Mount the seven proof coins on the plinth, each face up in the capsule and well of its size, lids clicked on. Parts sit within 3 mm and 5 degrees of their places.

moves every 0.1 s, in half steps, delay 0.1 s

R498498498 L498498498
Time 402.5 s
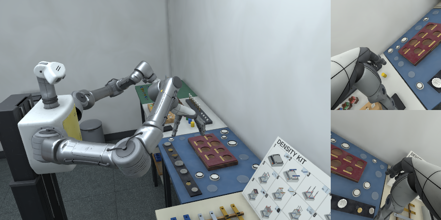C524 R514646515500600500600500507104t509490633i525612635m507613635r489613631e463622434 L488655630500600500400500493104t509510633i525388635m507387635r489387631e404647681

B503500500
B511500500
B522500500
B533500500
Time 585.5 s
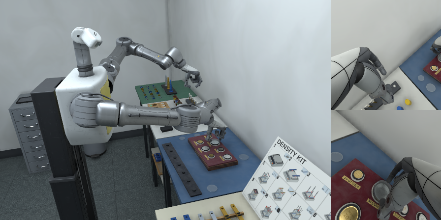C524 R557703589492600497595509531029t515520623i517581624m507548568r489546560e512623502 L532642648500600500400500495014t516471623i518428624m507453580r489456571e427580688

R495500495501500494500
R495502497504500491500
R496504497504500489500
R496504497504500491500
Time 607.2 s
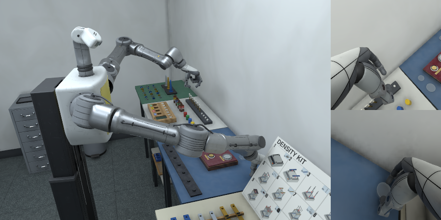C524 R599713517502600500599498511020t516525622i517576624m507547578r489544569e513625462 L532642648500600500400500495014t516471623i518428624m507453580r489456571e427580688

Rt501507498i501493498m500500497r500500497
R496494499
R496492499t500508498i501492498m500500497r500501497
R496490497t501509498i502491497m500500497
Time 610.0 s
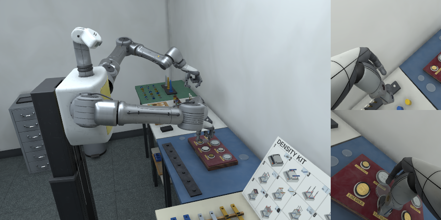C524 R540698584501600502595498530020t516526622i517576624m507547571r489546563e515616493 L532642648500600500400500495014t516471623i518428624m507453580r489456571e427580688

R482500517502498500500e495512517
R488500508e496510509
Re497508504
Rr500500499
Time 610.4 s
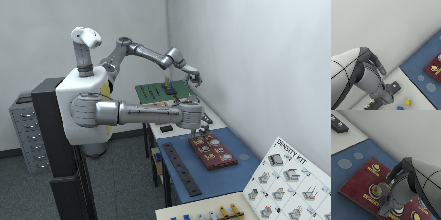C524 R536699590501600502595498532020t516526622i517576624m507547571r489546564e514618498 L532642648500600500400500495014t516471623i518428624m507453580r489456571e427580688

hold
hold
hold
hold
R501500504499500506500
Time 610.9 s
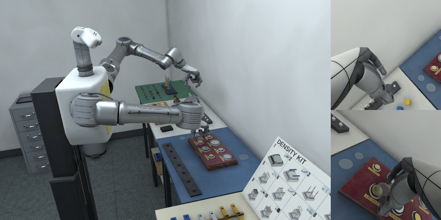C524 R536699590501600502595498532020t516526622i517576624m507547571r489546563e514618497 L532642648500600500400500495014t516471623i518428624m507453580r489456571e427580688

R504502509498500512500
R506506511497500516500
R504508511499500514500
R501510506500500508500
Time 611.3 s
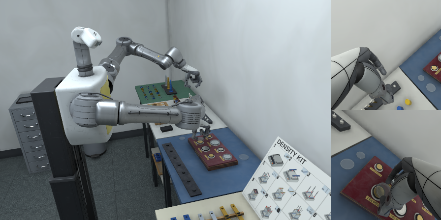C524 R536700592493600500595507532020t516526622i517576624m507547571r489546563e513619499 L532642648500600500400500495014t516471623i518428624m507453580r489456571e427580688

R498510502499500504500
R496508497
R496506497
R496504497
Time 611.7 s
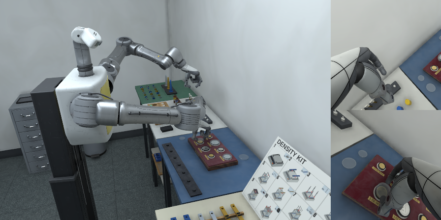C524 R536702593490599500594510532020t516526622i517576624m507547571r489546563e513621501 L532642648500600500400500495014t516471623i518428624m507453580r489456571e427580688

R495502497
R493500496503500496500
R493500496504500491500
R493502496505500487500
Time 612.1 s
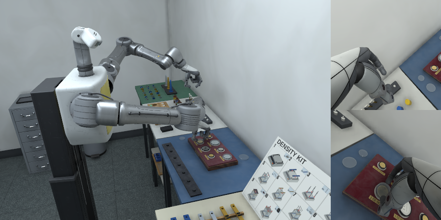C524 R536703593491600501595508532020t516526622i517576624m507547571r489546563e513621501 L532642648500600500400500495014t516471623i518428624m507453580r489456571e427580688

R495504497505500485500t501505499i501493497m500501499
R496504497504500489500t501506499i501492497m500501498r500500499
R498504498502500492500r500501498
Rm500500498
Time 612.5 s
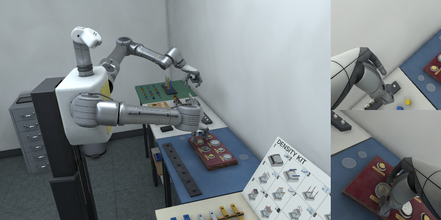C524 R536704593500600504595499532020t516526623i517576624m507548570r489546562e513622500 L532642648500600500400500495014t516471623i518428624m507453580r489456571e427580688

hold
Rt501507498
Rt501508498i501492497
R498500498i501491497
R498504498
R498510498t501509498
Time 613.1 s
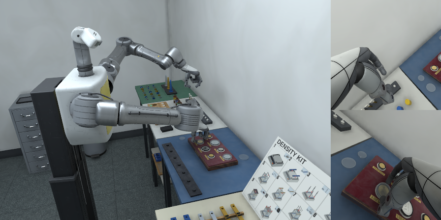C524 R536704593501600504595498532020t516526622i517576624m507548568r489547561e513622500 L532642648500600500400500495014t516471623i518428624m507453580r489456571e427580688

R498516498t501509498
R498520498
R498524498
R498526498
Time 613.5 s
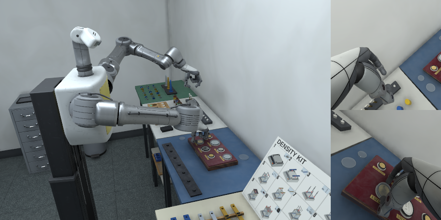C524 R536705593501600504595497532021t516525621i517576623m507548568r489547561e512622501 L532641648500600500400500495014t516471623i518428624m507453580r489456571e428580688

R496526497t501509499i501492499
R496526497t501507500i501495500m500500501r500500501
R496518497t500507501m500500502r500499502
R496510497
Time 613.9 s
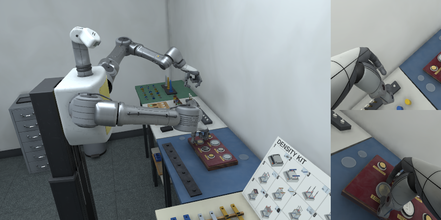C524 R536705593502600504595497532021t516524620i517576621m507548569r489546561e512623501 L532642648500600500400500495014t516471623i518428624m507453580r489456571e428580688

R496502497t500506501m500500503r500499502
R498494498
R498490498
R496488497
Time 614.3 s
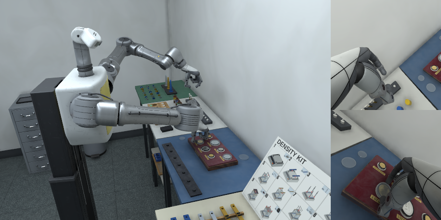C524 R536705593501600504595498532020t516525622i518575623m507548572r489545563e513622501 L532642648500600500400500495014t516471623i518428624m507453580r489456571e428581688

Rt500506499i500494499r500500501
hold
hold
hold
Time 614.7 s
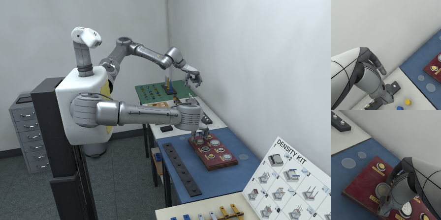C524 R536704593501600504595498532020t516526623i517575624m507548572r489545564e513621500 L532642648500600500400500495014t516471623i518428624m507453580r489456571e427580688

R498498498
R498500498
R498504498
R498506498
